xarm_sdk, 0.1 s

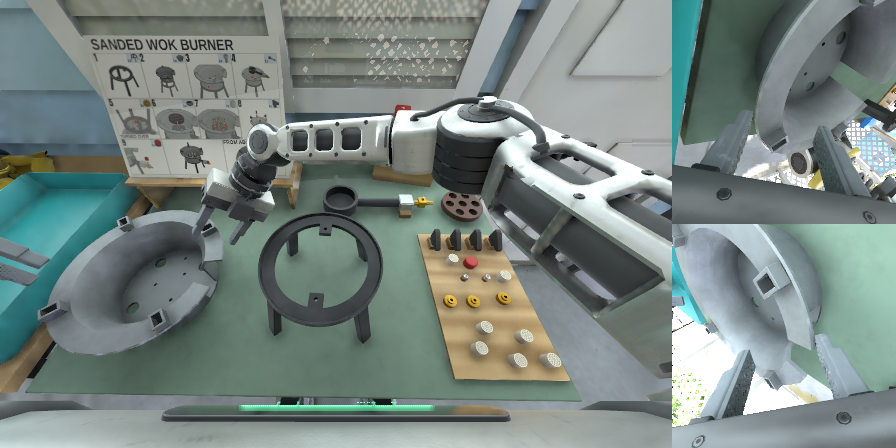R 370 234 138, -34 62 -71, 19 -69 -70, 58. L 293 535 138, -14 -64 -75, 20 -76 62, 58. Base. Head 0 52. Camera 115 0 496, 62 0 -79, 0 -100 0
right.set_servo_cartesian([369.8, 233.6, 138.4, -135.5, 6.8, 22.3])
right.set_gripper_position(445)
left.set_servo_cartesian([292.8, 534.8, 138.0, 140.6, 13.3, 3.7])
left.set_gripper_position(446)
base.move(0.0, 0.0, 0.0)
head.move(0.0, 52.0)

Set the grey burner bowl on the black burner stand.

right.set_servo_cartesian([365.9, 239.7, 116.4, -135.5, 6.8, 22.3])
right.set_gripper_position(441)
left.set_servo_cartesian([290.0, 528.9, 115.4, 140.6, 13.4, 3.7])
base.move(-0.2, 0.0, 0.0)
head.move(0.1, 51.9)
